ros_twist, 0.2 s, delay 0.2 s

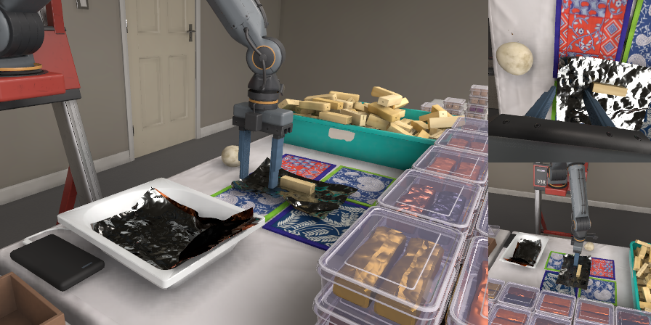R 609 235 17, -1 0 -100, 100 -4 -1, 70. Camera 1018 -476 352, -50 79 -34, 84 55 4

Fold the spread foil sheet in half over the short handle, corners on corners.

twist: {linear: {x: 0.000, y: 0.000, z: 0.032}, angular: {x: 0.00, y: 0.00, z: 0.00}}
gripper: {position: 0.072}
